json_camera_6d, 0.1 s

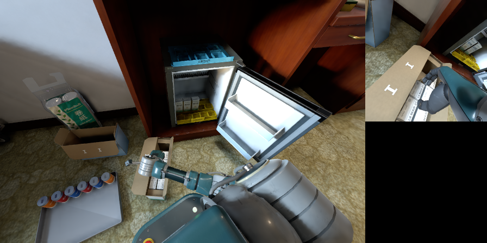R -158 247 777, 0 68 73, 6 -73 68, 45, tips 15 17 124, 24 77 125, 7 77 125, -10 40 66, -21 39 60. Base. Head -32 52. Camera 938, 0 -61 -79
{"arm": {"position": [-0.158, 0.247, 0.777], "rotation": [-0.998, -0.048, 0.039, 0.062, -0.731, 0.680], "gripper": 0.045, "thumb": [0.015, 0.017, 0.124], "index": [0.024, 0.077, 0.125], "middle": [0.007, 0.077, 0.125], "ring": [-0.010, 0.040, 0.066], "little": [-0.021, 0.039, 0.060]}, "base": [0.000, 0.000, 0.000], "head": [-0.558, 0.907]}

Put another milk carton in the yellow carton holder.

{"arm": {"position": [-0.158, 0.246, 0.778], "rotation": [-0.998, -0.049, 0.038, 0.062, -0.731, 0.679], "gripper": 0.045, "thumb": [0.015, 0.017, 0.124], "index": [0.024, 0.077, 0.125], "middle": [0.007, 0.077, 0.125], "ring": [-0.010, 0.040, 0.066], "little": [-0.021, 0.039, 0.060]}, "base": [0.000, 0.000, 0.000], "head": [-0.556, 0.906]}
